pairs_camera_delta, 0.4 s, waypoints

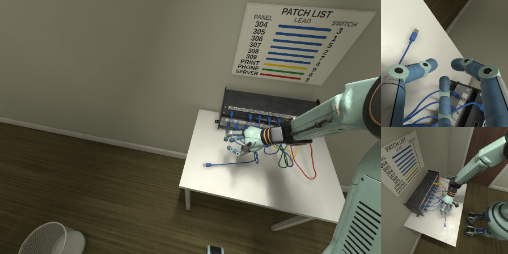R 167 65 698, -65 19 74, 1 -97 26, 26, tips 0 -21 147, 18 10 147, -18 10 147. Base. Camera 758, 0 -62 -78

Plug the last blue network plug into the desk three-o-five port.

position x=-44 y=+55 z=+34 rotation rx=-2.2 ry=-14.4 rz=-19.1 grip=+1 thumb thumb_x=+0 thumb_y=+0 thumb_z=+0 index index_x=+0 index_y=+0 index_z=+0 middle middle_x=-1 middle_y=+0 middle_z=+0 | base forward=+0 left=+0 turn_left=+0.0
